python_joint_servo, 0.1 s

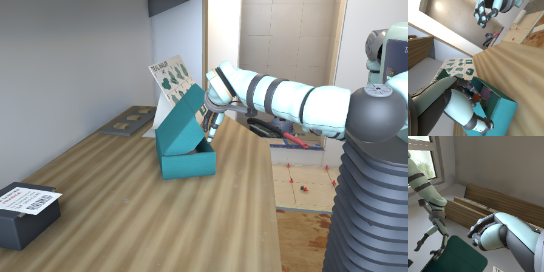R joints -1 -1 -30 116 16 8 -20, 441 4 176, 87 47 -17, 19 0 98, 0, tips 14 49 98, 22 46 104, 4 41 101. L joints 66 48 -51 78 118 -65 -40, 595 125 135, 27 -11 -96, -10 99 -14, 44, tips 12 -5 104, 18 -73 105, 2 -49 98. Torso joints 275. Base. Camera 525 897 416, 10 -93 -35, -99 -11 0
right.servo_j([-0.021, -0.012, -0.523, 2.017, 0.285, 0.147, -0.354])
right.gripper.move(0.000)
right.move_thumb(0.014, 0.049, 0.098)
right.move_index(0.022, 0.046, 0.104)
right.move_middle(0.004, 0.041, 0.101)
left.servo_j([1.153, 0.839, -0.887, 1.354, 2.056, -1.127, -0.701])
left.gripper.move(0.044)
left.move_thumb(0.012, -0.005, 0.104)
left.move_index(0.018, -0.073, 0.105)
left.move_middle(0.002, -0.049, 0.098)
torso.move(0.275)
base.move(0.000, 0.000, 0.000)

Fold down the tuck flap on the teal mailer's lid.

right.servo_j([0.015, 0.015, -0.529, 1.986, 0.262, 0.227, -0.367])
right.move_thumb(0.013, 0.037, 0.104)
right.move_index(0.017, 0.046, 0.105)
right.move_middle(0.003, 0.042, 0.105)
left.servo_j([1.228, 0.692, -0.937, 1.206, 2.017, -1.142, -0.667])
left.gripper.move(0.052)
left.move_index(0.018, -0.074, 0.105)
left.move_middle(0.002, -0.066, 0.105)
